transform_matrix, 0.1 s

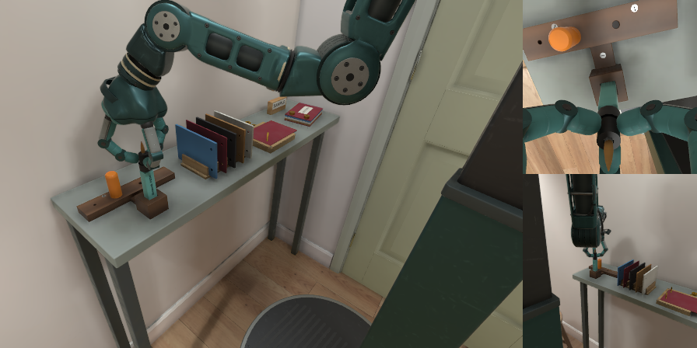R 365 288 115, 0 0 -100, -56 -83 0, 17, tips 0 -17 136, 14 8 136, -15 8 136. Base. Camera -99 470 412, 56 -61 -55, -70 -71 8
matrix: 0.830 -0.558 -0.001 0.365 -0.558 -0.830 -0.003 0.288 0.001 0.003 -1.000 0.115; gripper: 0.017; thumb: 0.000 -0.017 0.136; index: 0.014 0.008 0.136; middle: -0.015 0.008 0.136
base: 0.000 0.000 0.000

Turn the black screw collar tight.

matrix: 0.977 -0.215 0.000 0.365 -0.215 -0.977 -0.003 0.288 0.001 0.003 -1.000 0.116; gripper: 0.021; thumb: 0.000 -0.020 0.136; index: 0.017 0.009 0.136; middle: -0.016 0.009 0.136
